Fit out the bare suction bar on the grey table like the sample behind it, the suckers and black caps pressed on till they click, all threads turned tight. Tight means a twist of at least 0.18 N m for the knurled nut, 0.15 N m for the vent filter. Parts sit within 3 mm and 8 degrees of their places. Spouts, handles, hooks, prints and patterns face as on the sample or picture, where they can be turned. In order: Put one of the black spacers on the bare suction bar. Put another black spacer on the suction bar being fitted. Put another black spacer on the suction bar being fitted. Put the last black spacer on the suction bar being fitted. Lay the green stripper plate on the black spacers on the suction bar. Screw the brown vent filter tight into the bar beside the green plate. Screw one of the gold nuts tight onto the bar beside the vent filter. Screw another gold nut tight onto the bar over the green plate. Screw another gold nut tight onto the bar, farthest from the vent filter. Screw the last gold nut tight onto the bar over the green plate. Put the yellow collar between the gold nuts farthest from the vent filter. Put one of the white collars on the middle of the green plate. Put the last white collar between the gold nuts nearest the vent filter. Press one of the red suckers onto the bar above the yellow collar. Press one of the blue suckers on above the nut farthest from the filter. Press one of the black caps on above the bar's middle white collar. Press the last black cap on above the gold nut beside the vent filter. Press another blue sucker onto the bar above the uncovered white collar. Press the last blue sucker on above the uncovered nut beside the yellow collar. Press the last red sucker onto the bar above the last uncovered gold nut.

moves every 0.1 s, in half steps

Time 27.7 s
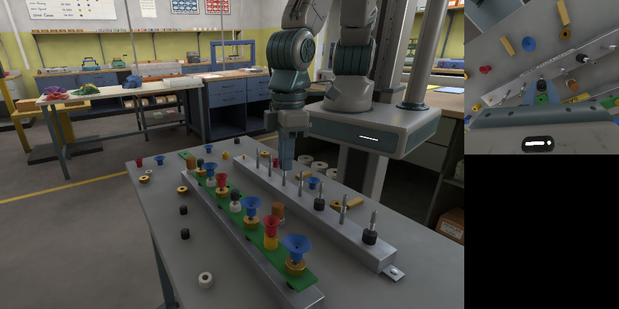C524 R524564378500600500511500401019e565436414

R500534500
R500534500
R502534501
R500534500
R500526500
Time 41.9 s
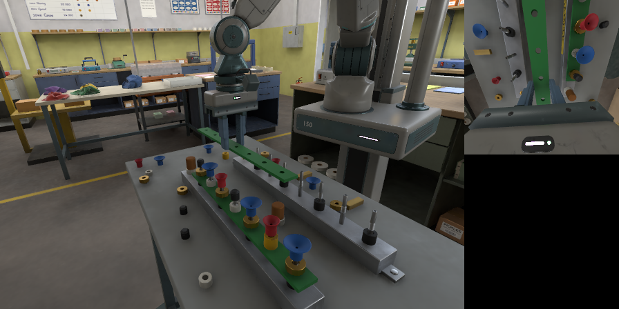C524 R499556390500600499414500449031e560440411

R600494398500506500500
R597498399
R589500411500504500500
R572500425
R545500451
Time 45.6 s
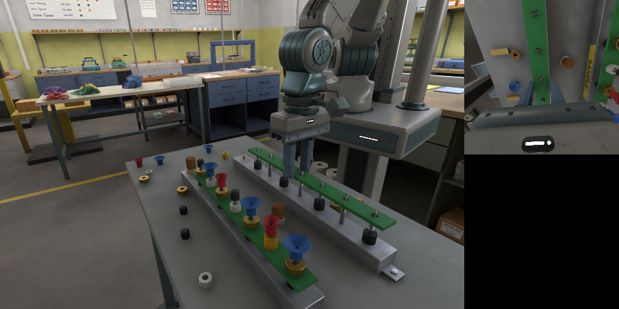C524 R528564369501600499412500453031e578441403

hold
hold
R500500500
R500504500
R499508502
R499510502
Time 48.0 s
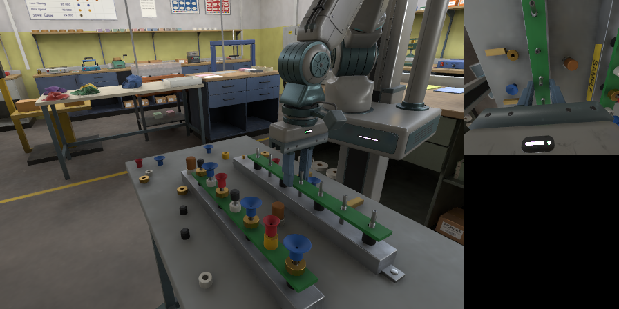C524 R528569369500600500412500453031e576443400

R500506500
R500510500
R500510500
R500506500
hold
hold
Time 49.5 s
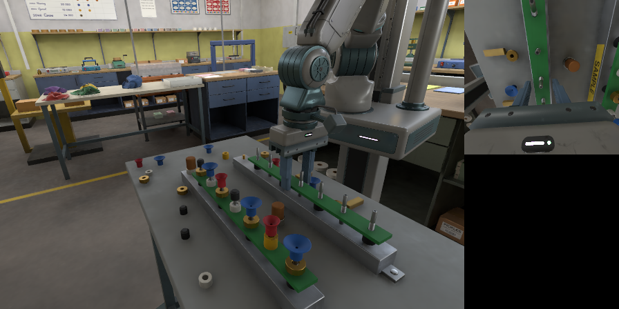C524 R528570369501600500412500453044e576444400

hold
R500498500
R498488499500498500500
R496474498500492500496
R493452492500470500500
R488440485500444500500
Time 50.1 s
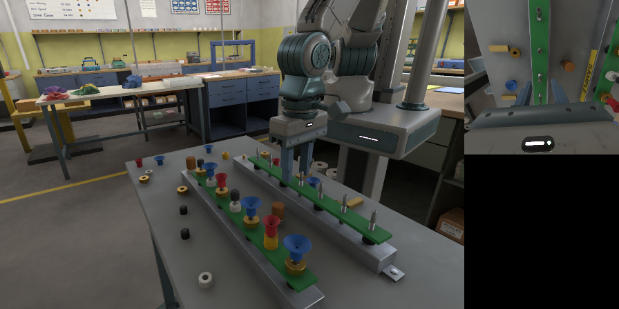C524 R527564368501600500419500441040e577442402

R481452477500420500500
R476478472500404500500
R475494469500396500500
R475500469500394500500
R475502469500392500500
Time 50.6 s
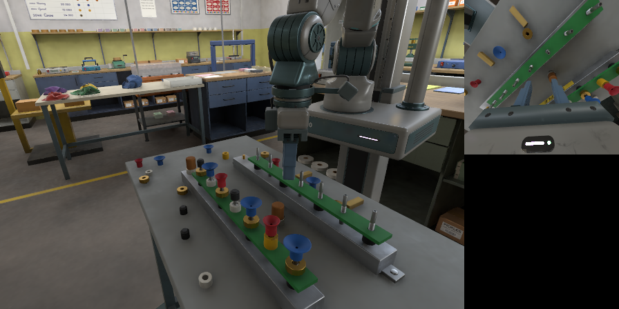C524 R521559361500600500492500400040e569441406

R475510469500394500500
R477526470500400500500
R482542475499412502500
R486542484499440502500
R493528492500470500500
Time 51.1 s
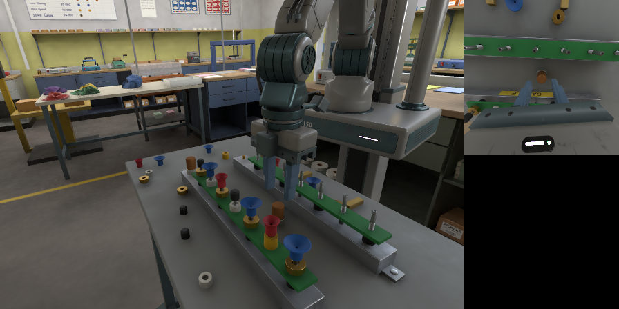C524 R516566355500600500560500420040e558447404

R499514497500490500500
hold
hold
hold
hold
R499514502
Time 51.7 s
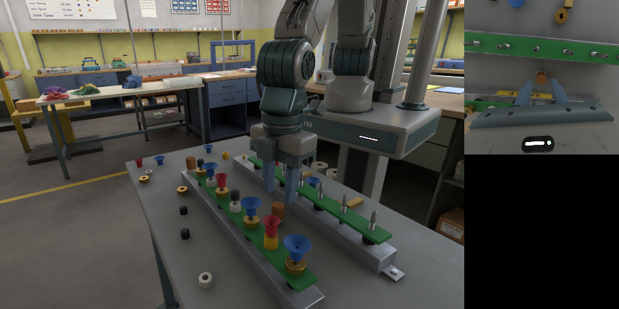C524 R516568355500600500562500421040e557448403

R499528502
R499546502
R500552500498500499500
R502552501
R500542500
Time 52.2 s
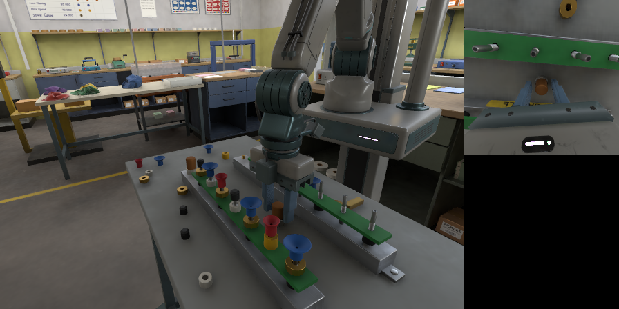C524 R516579355500600500562500421040e554454399

R500526500
R500512500
R500504500
hold
hold
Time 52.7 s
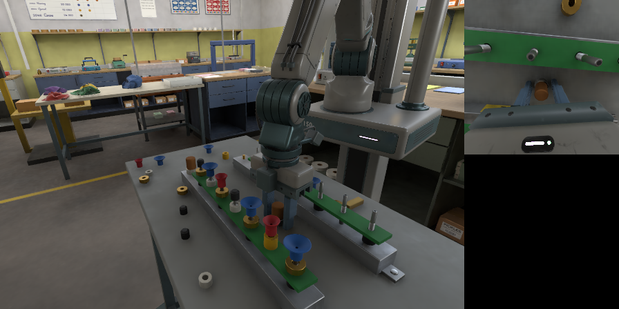C524 R516582355500600500562500421040e553456398

R500498500500500500482
hold
R500500500
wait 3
R497486505500492500500
R495468518500482500500
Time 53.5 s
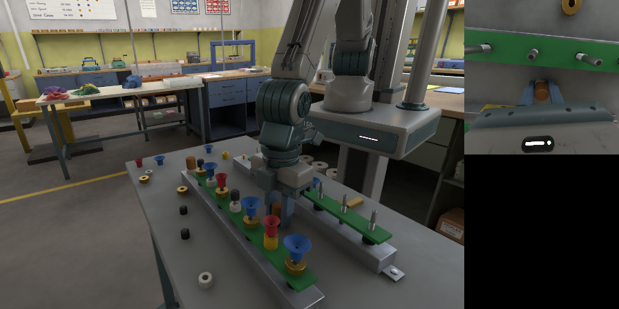C524 R516581355500600500563500422027e553455398

R491434545500452500500
R487410572500424500500
R482402592500402500500
R481414598500394500500e498432605
R480446600502392501500
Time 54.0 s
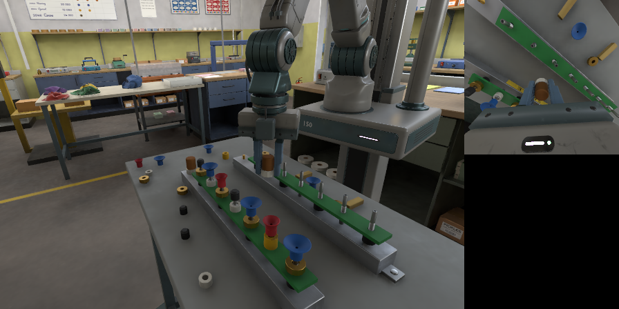C524 R513563371500600499595500468027e551439420

R482476601502392501500
R480494600502390501500
R478498599500390500500
R481500598500390500500
R481506598500392500500
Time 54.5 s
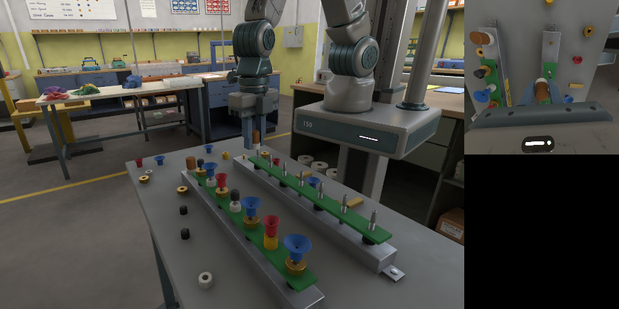C524 R508558399500600499574500567027e547433440

R483522590500400500500
R487538579500414500500
R492540550500444500500
R495530522499472502500
R499514506
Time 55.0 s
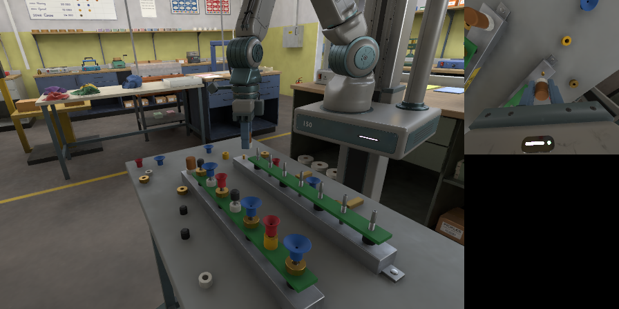C524 R505566415500600499522501598027e540435450

hold
hold
R500500500
hold
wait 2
R495504502
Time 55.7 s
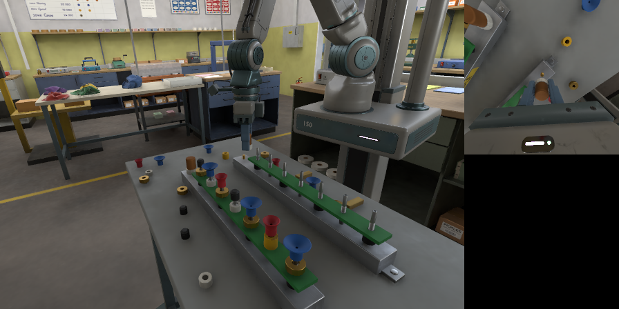C524 R505567415500600499521501598027e539435450

R492508503
R489512503
R489512503
R492514503
R496514503
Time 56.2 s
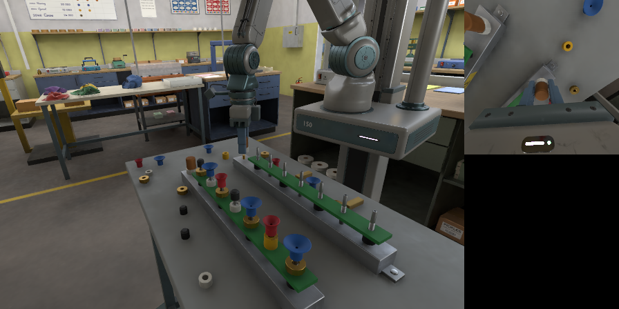C524 R503569416500600499521501598027e536437450

R499514502
R500514500
R500514500
R500514500
R500510500
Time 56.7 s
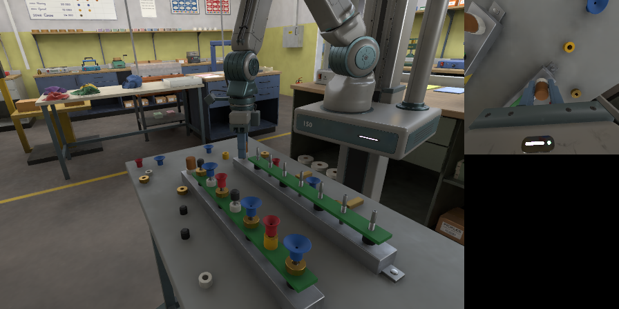C524 R503573416500600499521501598027e534439449

R500506500501508498500
R500502500501548498500
R500502500501594498500
R499502502500622500500
R499502502502628501500
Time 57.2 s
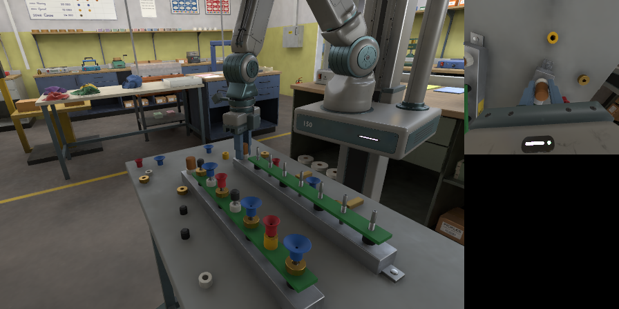C524 R503574417501600500560500580027e536439444

R499502502503628499500
R499502502501628498500
R499502502500628500500
R499502502500628500500
R496502503501628498500
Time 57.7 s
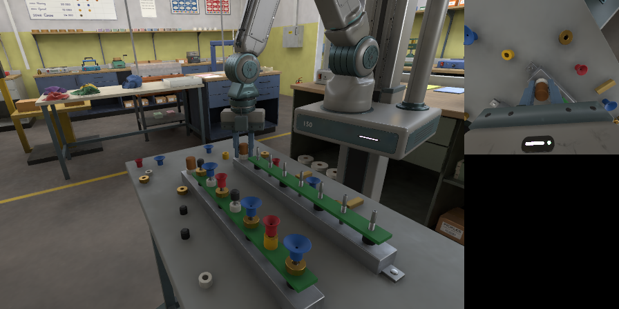C524 R503574416500600499596500471027e541438434

R496502503503628499500
R496502503503628499500e523508451
R496502503502628501500
R495502504502630501500
R495502506502630501500
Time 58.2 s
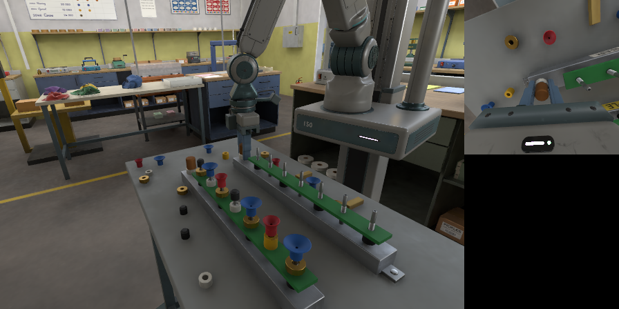C524 R504574416501600499517499401027e547440424

R496502507502628501500
R496502507502628501500
R495502509504628502500
R495502509504630502500
R495502509504630502500
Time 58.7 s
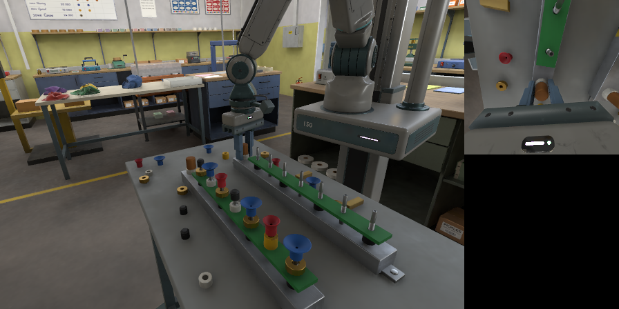C524 R504574415501600499419500441027e553443413

R497502510502628501500
R497502510502628501500e527530444
R497502510503620499500e526532446
R497502510504580500500e517524464
Re506512485
